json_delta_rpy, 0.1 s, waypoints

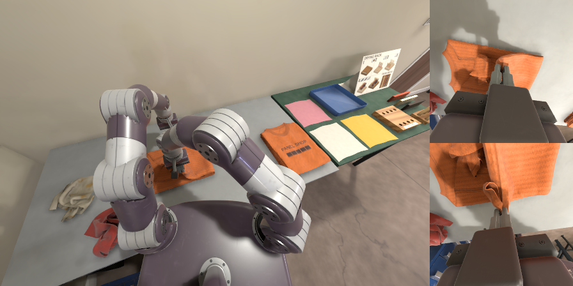R 308 160 948, 0 -1 -100, 35 -94 0, 4. L 526 237 952, 9 3 -100, 34 -94 1, 7. Base. Head 0 54. Camera 15 2 1567, 58 0 -81, 0 -100 0

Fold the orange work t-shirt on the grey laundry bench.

{"right": {"position": {"x": 0.0, "y": 0.5, "z": 0.3}, "rotation": {"roll": 0.2, "pitch": -0.1, "yaw": -0.1}, "grip": 0.00}, "left": {"position": {"x": 0.0, "y": 0.3, "z": 0.3}, "rotation": {"roll": -0.1, "pitch": 0.2, "yaw": 0.0}}, "base": {"forward": 0.2, "left": -0.6, "turn_left": 0.0}}
